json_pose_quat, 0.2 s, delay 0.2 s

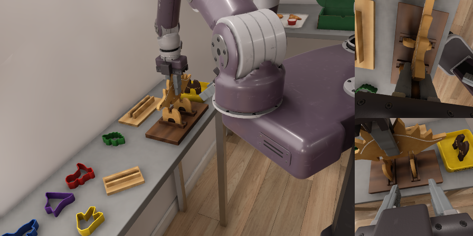R 447 29 125, 62 40 -67, 54 -84 0, 56. L 519 117 131, 1 0 -100, -84 -54 0, 15. Base. Camera -337 531 630, 76 -36 -54, -49 -87 -10
{"right": {"position": [0.447, 0.029, 0.125], "rotation": [0.113, -0.878, -0.258, -0.387], "gripper": 0.056}, "left": {"position": [0.519, 0.117, 0.131], "rotation": [0.002, -0.876, 0.482, -0.002], "gripper": 0.015}, "base": [0.000, 0.000, 0.000]}

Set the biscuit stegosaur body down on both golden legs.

{"right": {"position": [0.447, 0.028, 0.124]}, "left": {"position": [0.518, 0.117, 0.127], "rotation": [0.001, -0.877, 0.480, -0.002], "gripper": 0.012}}
